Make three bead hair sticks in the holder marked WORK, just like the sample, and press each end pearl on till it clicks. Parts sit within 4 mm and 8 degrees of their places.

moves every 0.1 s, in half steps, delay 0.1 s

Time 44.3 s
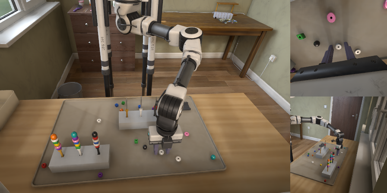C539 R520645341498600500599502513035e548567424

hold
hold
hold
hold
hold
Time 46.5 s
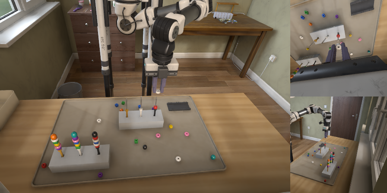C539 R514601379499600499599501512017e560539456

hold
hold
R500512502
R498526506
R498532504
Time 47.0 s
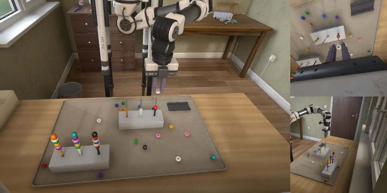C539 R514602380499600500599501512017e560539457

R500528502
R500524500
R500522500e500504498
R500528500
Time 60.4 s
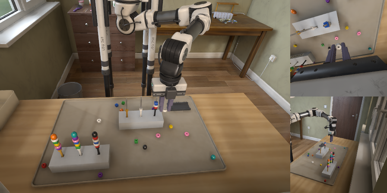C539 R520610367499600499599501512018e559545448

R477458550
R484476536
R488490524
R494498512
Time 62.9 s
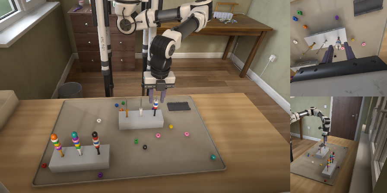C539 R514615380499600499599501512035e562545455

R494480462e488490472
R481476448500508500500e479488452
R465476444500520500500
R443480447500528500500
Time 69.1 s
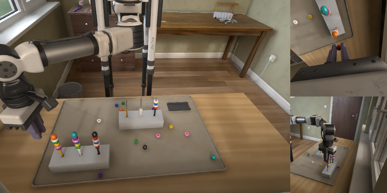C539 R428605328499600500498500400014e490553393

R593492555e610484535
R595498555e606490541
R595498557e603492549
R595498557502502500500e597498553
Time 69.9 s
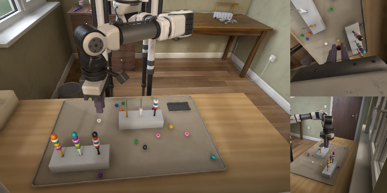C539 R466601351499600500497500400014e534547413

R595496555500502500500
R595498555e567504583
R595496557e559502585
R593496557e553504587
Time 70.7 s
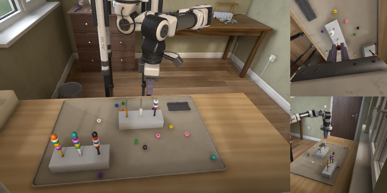C539 R508599377499600499495499400014e560549449

R526510514e510506526
R512508508
hold
R500500500
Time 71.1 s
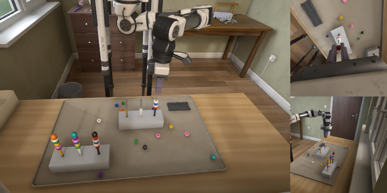C539 R515601381499600500495500400014e563551456

hold
R500502500
R500514500
R500526500
R500530500
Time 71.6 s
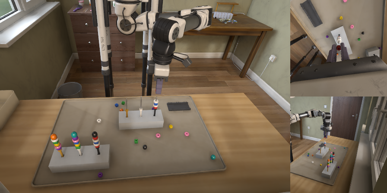C539 R515602381499600500495500400014e563551456

R500528500
R500524500
R500520498
R502516496
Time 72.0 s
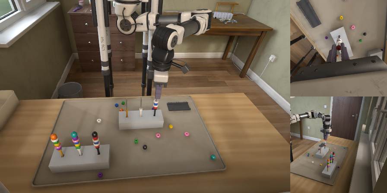C539 R515608381499600500495500400014e564555456

R502514496
R504514494
R504514494e500502498
R504510496e500498500
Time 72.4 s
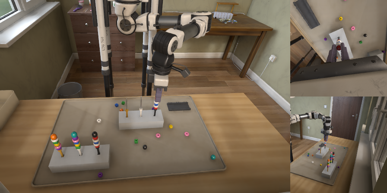C539 R516612379499600500495500400014e564557455

R502506498500500500518
hold
hold
hold
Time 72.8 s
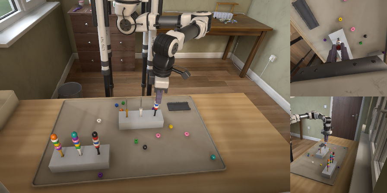C539 R516613379499600500495500400014e564557455

hold
hold
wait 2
R484490502
R466476500
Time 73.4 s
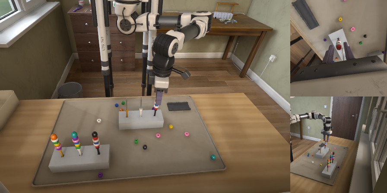C539 R516613379499600500495500400032e564557455

R452462489500504500500
R450458479500510500500
R460476470500520502500e479482456
R472498462502528502500e481498456
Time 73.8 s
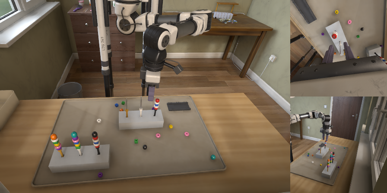C539 R508607378499600500493499400032e561554448

R476512458502532502500e481512454
R477516456502536502497
R475518452500536502500
R473520446500536502500
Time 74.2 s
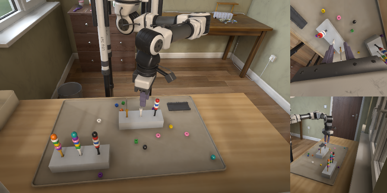C539 R501607368497600502468501405032e556555438

R471524444500536502500
R469524442502536502500e463514446
R471522442502534502500e459510446
R471522442500534502500e459514450
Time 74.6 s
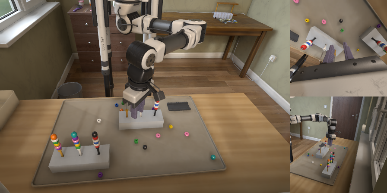C539 R495612356496600504444501417029e549559426

R471524442500536502500e457518451
R469522442500536502500e451514449
R469522442500536500500e449510453
R471522442500536500500
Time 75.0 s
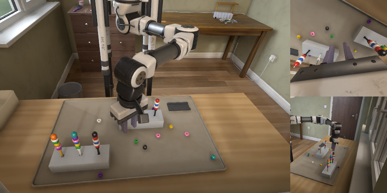C539 R489617343496600506424500435029e539562415

R471522442500536502500
R471522444500534502500
R471522444500534502500
R469522444502536502500
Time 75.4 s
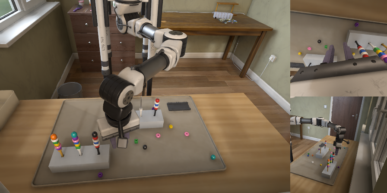C539 R483621332496600508411500455029e526565405

R467528450502536502500
R466532458500532502500
R462542470498518500500e444516479
R458548482498506500500e452516481
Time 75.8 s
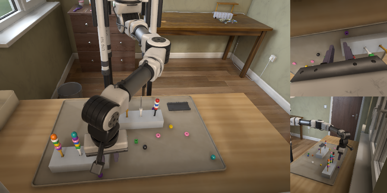C539 R475628319497599510402498483029e510569397

R466540490
R480526496
R490512500
hold
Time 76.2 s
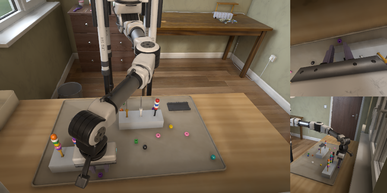C539 R468637317497599510401498485029e502573394

hold
hold
R500516500
R500532500
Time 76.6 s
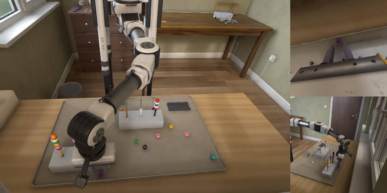C539 R468637317497599510401498485029e502573394

R500538500
R500530502
R500518502
R500508500
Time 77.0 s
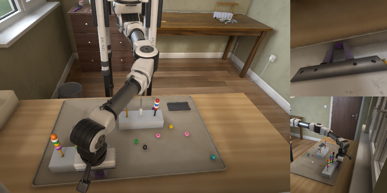C539 R468644317497599510401498485029e502577394

hold
hold
R500500500500500500471
hold
hold
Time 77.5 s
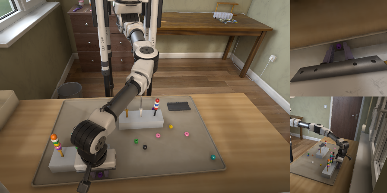C539 R468645317497599510401498485029e502577394

hold
hold
hold
R500496500
R502480498
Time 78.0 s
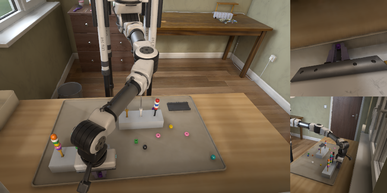C539 R468645317497599510401498485014e502577394

R506460496
R510432496
R512412498
R512404506502494500500
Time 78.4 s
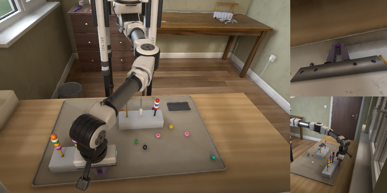C539 R469637316497600509401498485014e503574394

R512406516502486500500e526444510
R512412530500476500500e546442519
R512418542500466500500
R511426550502464500500
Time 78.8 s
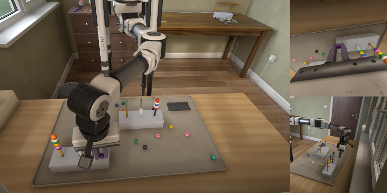C539 R471618319496599509402498478014e509562397

R511432552502464500500
R511442554502464500500
R511450558502464502500
R513458566500464502500e562474543
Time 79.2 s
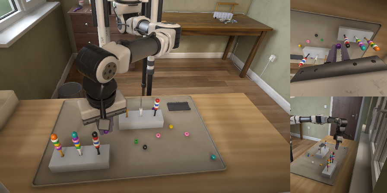C539 R474601331494600508413499450014e521556403

R517466578500464500500e567476551
R519482586502464500500e567484555
R519496586502464502500e565490559
R519506584502464502500
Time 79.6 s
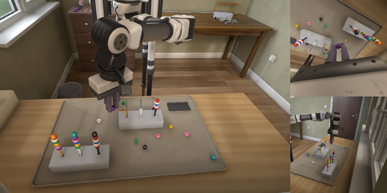C539 R477594345492600506428499431014e535551414

R519512582502464500500
R519516580502464500500
R517518576502464500500e545498559
R513516560502468502500
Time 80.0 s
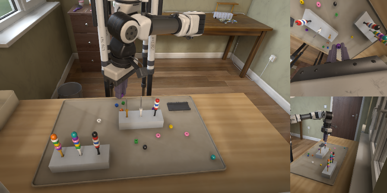C539 R482596366491600504452499412014e548551427

R509516544500476502500
R506518528500486500500
R504516518
R502510508
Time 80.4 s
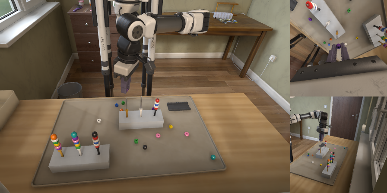C539 R484599376490599502468499405014e554551435

hold
R500500500
hold
R500500500
R500504498
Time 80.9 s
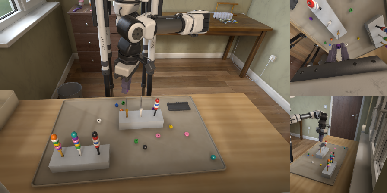C539 R484600377490599502469499405014e555552436

R502510498
R502512498
R500512498
R500512498
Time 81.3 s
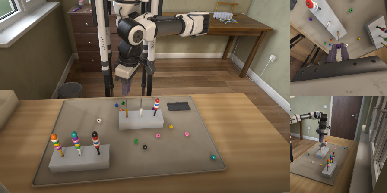C539 R484602377490599502469499405014e555553436

R500512498
R502510498
R500510500
R500512500e500500500
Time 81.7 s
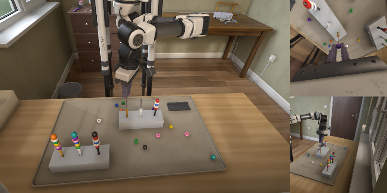C539 R484605376490599502469499405014e555554436

R500512500e500500500
R500510500e502502502
R500512500
R500512500
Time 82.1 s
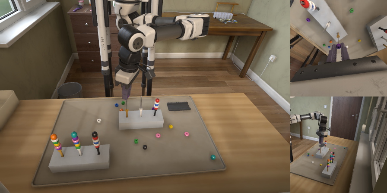C539 R484607376490599502469499405014e555555436

R500510500
hold
hold
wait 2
R500504500
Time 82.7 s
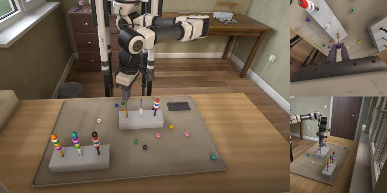C539 R484609376490599502469499405014e555556436

R500524500
R500546502
R500554500e502526498
R500552500e502518500
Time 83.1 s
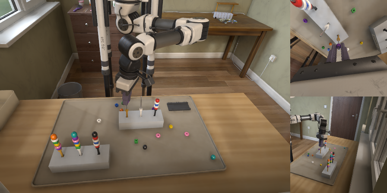C539 R484616377490599503469499405014e555559436

R498538502
R500522502
R500510500
R500506500500500500517
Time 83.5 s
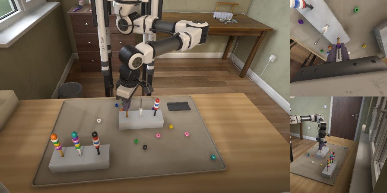C539 R484623377490599502469499405014e556562435

hold
hold
hold
hold
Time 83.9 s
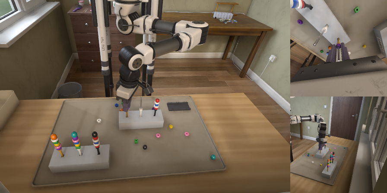C539 R484623377490599502469499405023e556563435

hold
hold
hold
R500482500500500500503
R500460498
